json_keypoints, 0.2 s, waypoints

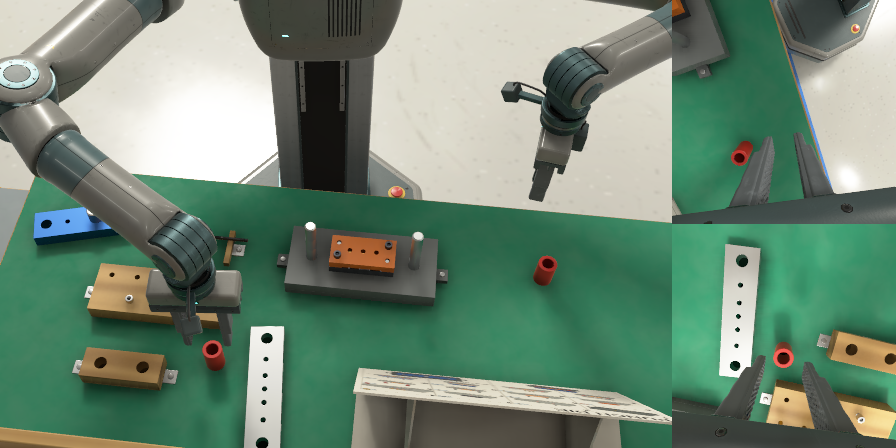R 686 -186 948, 0 0 -100, -5 -100 0, 50. L 435 367 987, 0 0 -100, -95 31 0, 28. Base. Camera 1268 0 2117, -56 1 -83, 2 100 0
{"right": {"points": [685.9, -186.3, 1068.1, 688.0, -151.5, 948.1, 684.6, -221.5, 948.2]}, "left": {"points": [435.1, 366.1, 1107.5, 412.7, 373.8, 987.5, 458.0, 359.3, 987.5]}, "base": [0.0, 0.0, 0.000]}

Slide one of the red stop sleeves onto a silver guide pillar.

{"right": {"points": [686.1, -185.4, 1031.2, 688.1, -150.6, 911.2, 684.7, -220.6, 911.3]}, "left": {"points": [435.2, 365.8, 1107.4, 412.9, 373.7, 987.4, 458.1, 359.2, 987.4]}, "base": [-0.1, -0.1, 0.000]}
